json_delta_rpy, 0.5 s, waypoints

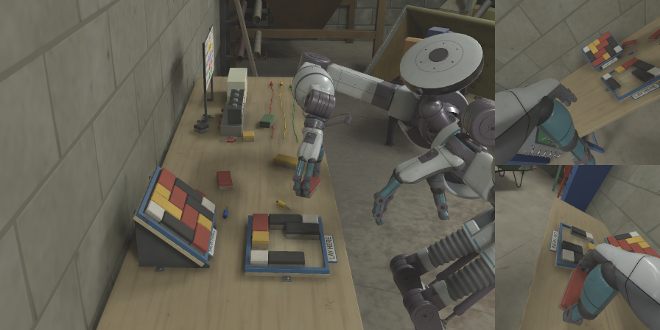R 568 94 97, 0 -1 -100, 46 89 -1, 93, tips 22 3 154, 30 116 155, 6 116 155. L 415 624 291, 0 0 -100, -100 0 0, 119, tips 21 14 152, 30 -130 154, 6 -130 154. Base. Camera 791 1681 914, -1 -90 -43, -100 1 0

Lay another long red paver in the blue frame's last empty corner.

{"right": {"position": {"x": 11.2, "y": 202.0, "z": 1.3}, "rotation": {"roll": 0.4, "pitch": -0.1, "yaw": 16.2}, "grip": 0.65, "thumb": {"thumb_x": 0.9, "thumb_y": 20.4, "thumb_z": 0.6}, "index": {"index_x": -0.2, "index_y": -13.8, "index_z": 1.0}, "middle": {"middle_x": 0.0, "middle_y": -7.7, "middle_z": -0.2}}, "left": {"position": {"x": -0.6, "y": 0.1, "z": -0.3}, "rotation": {"roll": -0.1, "pitch": -0.1, "yaw": 0.0}}, "base": {"forward": -0.1, "left": 0.1, "turn_left": 0.0}}
